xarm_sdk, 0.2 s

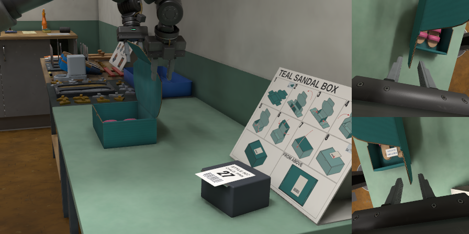R 624 -110 234, 3 34 -94, 100 -10 -1, 36. L 658 240 234, -4 -34 -94, -100 10 1, 36. Base. Camera 151 -1279 463, 39 88 -27, 91 -40 1
right.set_servo_cartesian([624.0, -109.9, 233.6, -179.7, -19.9, 84.4])
right.set_gripper_position(280)
left.set_servo_cartesian([657.5, 240.0, 233.8, 179.6, -19.9, -95.5])
left.set_gripper_position(278)
base.move(0.0, 0.0, 0.0)

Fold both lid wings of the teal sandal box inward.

right.set_servo_cartesian([624.4, -104.5, 212.4, -179.7, -19.9, 83.9])
right.set_gripper_position(2)
left.set_servo_cartesian([657.8, 230.2, 213.6, 179.6, -19.9, -96.0])
left.set_gripper_position(0)
